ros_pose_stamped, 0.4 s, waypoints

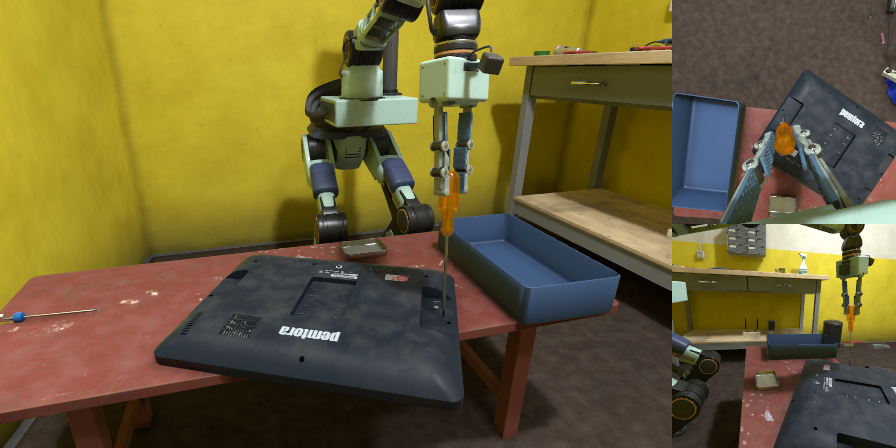R 764 -81 270, 15 -2 -99, 36 -93 7, 32. Camera 1342 -416 443, -91 22 -36, 24 97 -1
pose: {position: {x: 0.7643, y: -0.0806, z: 0.2701}, orientation: {x: 0.980, y: 0.185, z: 0.071, w: 0.025}}
gripper: {position: 0.0317}

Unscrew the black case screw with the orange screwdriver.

pose: {position: {x: 0.7717, y: -0.0779, z: 0.2688}, orientation: {x: 0.977, y: 0.198, z: 0.071, w: 0.024}}
gripper: {position: 0.0000}
